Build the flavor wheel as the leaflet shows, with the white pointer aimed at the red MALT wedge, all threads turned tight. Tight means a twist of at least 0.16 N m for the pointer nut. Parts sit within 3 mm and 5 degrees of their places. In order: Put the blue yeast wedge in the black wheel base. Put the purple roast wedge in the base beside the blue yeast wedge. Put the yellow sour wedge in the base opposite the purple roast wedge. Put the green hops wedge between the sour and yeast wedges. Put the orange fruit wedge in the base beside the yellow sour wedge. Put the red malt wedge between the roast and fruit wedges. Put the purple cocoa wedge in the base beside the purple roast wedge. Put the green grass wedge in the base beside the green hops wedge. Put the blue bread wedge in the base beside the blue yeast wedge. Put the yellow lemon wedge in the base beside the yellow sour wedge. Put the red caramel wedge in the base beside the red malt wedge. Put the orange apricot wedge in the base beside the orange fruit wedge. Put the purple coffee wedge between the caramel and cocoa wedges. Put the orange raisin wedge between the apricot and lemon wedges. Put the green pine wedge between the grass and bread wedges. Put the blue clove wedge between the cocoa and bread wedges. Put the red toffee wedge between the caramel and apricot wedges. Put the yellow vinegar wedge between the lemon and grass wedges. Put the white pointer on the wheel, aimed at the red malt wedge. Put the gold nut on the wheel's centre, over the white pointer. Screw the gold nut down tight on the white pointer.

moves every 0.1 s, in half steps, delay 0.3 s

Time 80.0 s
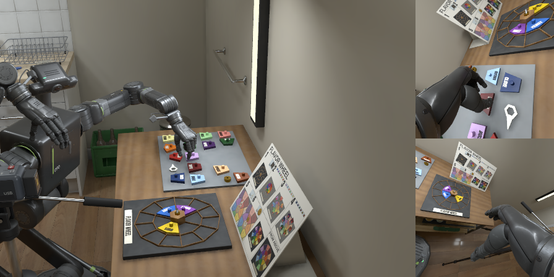C526 R378656564499600501596501473096t515488623i521606624m504606625r487607622l472604602e327658517 L471731686500600499427500568017t515475625i515431626m506456574r490460566l478461560e410691764

L507500638500550500500
L507502640500550500500
L507510630500546500500
L506524612502540500500
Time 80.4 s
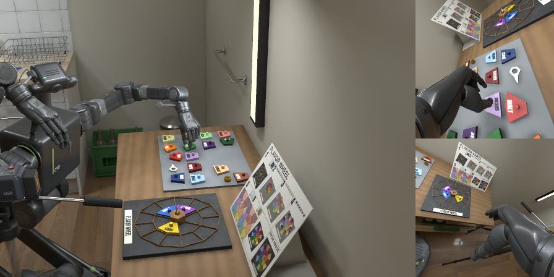C526 R378656564499600501596501473096t515488623i521606624m504606625r487607622l472604602e327658517 L473731713500600500452500588017t515475625i515431626m506456574r490460566l478461560e398694771

L504534580502530500500
L503532544502518500500
L500522516
hold
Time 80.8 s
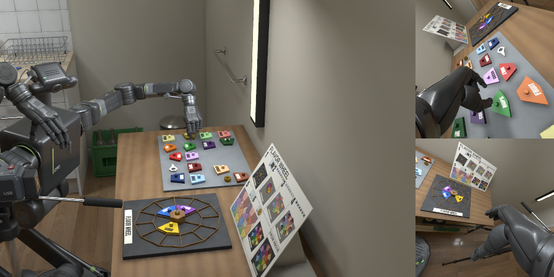C526 R378656564499600501596501473096t515488623i521606624m504606625r487607622l472604602e327658517 L474734738500600499479501598017t515475625i515431626m506456574r490460566l478461560e397694771

hold
hold
hold
L500498500
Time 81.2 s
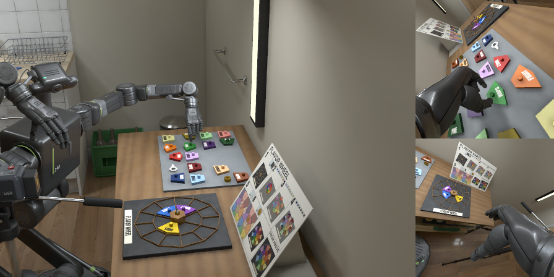C526 R378656564499600501596501473096t515488623i521606624m504606625r487607622l472604602e327658517 L475738742500600499484501599017t515475625i515431626m506456574r490460566l478461560e399695771

L500504500t500498500i500502500
L500512500
L502520498t500494500i500506500
L502526498i500506500e502498500
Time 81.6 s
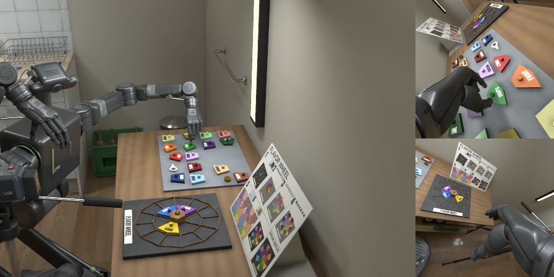C526 R378656564499600501596501473096t515488623i521606624m504606625r487607622l472604602e327658517 L475738742500600500484500599017t515475625i515431626m506456574r490460566l478461560e399695771

L500526498t499495500i500506500e502498500
L500520500t500495500i501507500e500500500
L498512500t500495500i501506500
Lt500495500i501507500
